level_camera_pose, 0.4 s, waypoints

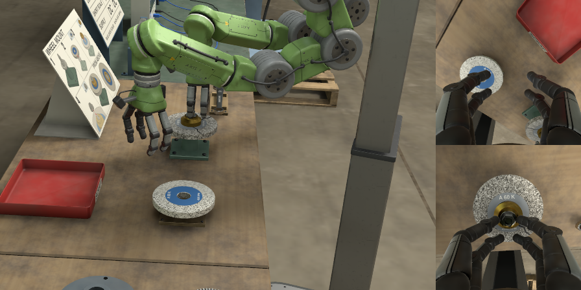R -13 766 1707, 1 100 0, 6 0 100, 28, tips 19 -22 147, 18 22 147, -18 15 145, -18 -15 145. L -128 724 1419, 0 100 0, -66 0 75, 62, tips 18 39 147, 18 -39 147, -18 -39 147, -18 39 147. Base. Camera 895, 3 45 89, 100 -6 0
R497691677501600500506500600028t500500500i500500500m500500500r500500500 L468681605500600500434500575062t500500500i500500500m500500500r500500500 B500500500

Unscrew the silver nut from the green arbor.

R495691673501600500582499557029t500499500m500506501r500494501 Lt500499500
